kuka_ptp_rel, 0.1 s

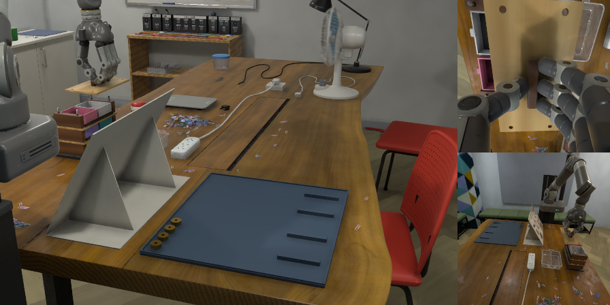R joints -35 37 -33 86 -2 74 69, 654 118 252, 0 -4 -100, -2 -100 4, 8, tips 0 -18 176, 30 13 178, 0 14 178, -30 15 178. Torso joints 752. Base. Camera -765 -787 609, 89 30 -35, 32 -95 0

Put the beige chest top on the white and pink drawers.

PTP_REL {A1 -0.28, A2 2.58, A3 0.58, A4 -3.54, A5 0.21, A6 1.20, A7 1.22}
GRIP(0.0)
